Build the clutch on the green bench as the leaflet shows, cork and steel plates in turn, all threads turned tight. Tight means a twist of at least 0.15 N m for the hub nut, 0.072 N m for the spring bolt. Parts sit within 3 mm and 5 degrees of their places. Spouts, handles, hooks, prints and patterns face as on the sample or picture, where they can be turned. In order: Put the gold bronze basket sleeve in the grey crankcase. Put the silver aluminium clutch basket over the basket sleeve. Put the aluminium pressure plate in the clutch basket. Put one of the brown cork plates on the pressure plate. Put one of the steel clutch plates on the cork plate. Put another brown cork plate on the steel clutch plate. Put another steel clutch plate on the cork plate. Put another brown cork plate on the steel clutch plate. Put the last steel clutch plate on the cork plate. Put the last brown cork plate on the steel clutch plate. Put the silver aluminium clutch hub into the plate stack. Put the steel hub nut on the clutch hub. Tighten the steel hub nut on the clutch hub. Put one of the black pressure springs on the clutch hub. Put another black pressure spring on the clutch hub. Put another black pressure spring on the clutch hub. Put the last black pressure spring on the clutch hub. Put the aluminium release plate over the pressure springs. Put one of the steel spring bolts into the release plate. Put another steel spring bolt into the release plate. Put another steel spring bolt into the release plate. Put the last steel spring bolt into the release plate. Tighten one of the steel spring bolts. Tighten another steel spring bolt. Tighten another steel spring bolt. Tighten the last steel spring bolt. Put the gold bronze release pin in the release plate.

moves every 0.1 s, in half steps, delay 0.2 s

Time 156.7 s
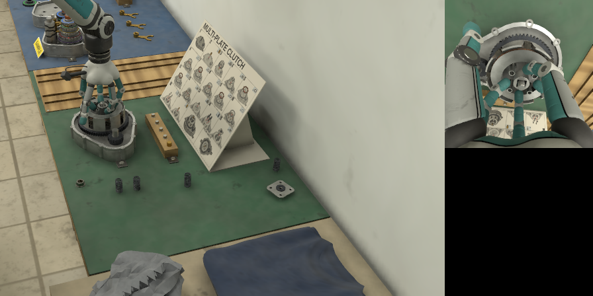C536 R424739624499600497539503592095t500405645i523493648m521529647r479529647l477492648e387609558

hold
R499484499t500501501
R499472499
R499462499
R499462499t500501500
R499476499
R500490497
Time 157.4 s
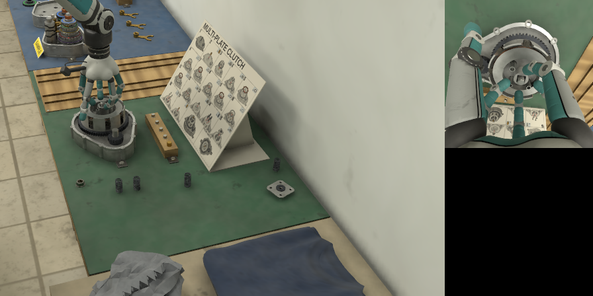C536 R423735624499600497539503592095t500406646i523493647m521530647r478529647l477492647e386607556

hold
hold
R497496480500492500500t500505501i503499500m499498500r501499500l497499500
R494494460500482500500t500509501m497496500r503496500
R492494438503466500500t500511501m497496500
